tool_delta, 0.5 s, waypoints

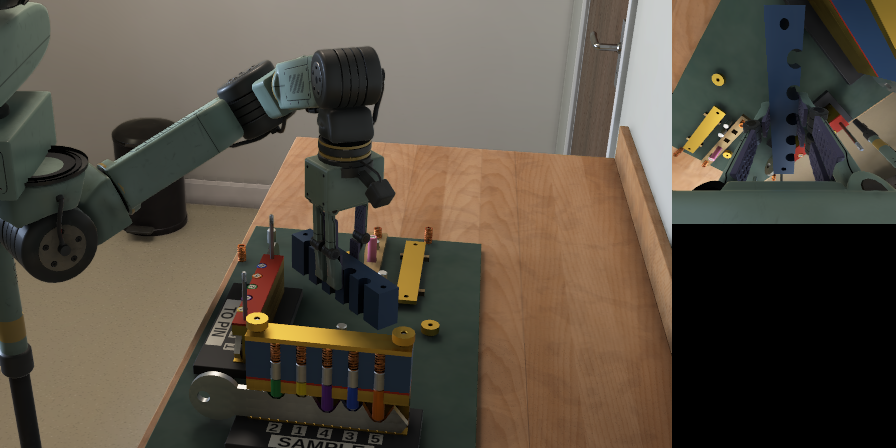R 18 587 1082, 0 100 0, -82 0 -58, 30. Base. Camera 744, 1 44 90, 100 -2 0

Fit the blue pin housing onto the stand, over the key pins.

R425534452500500568490 B500500500
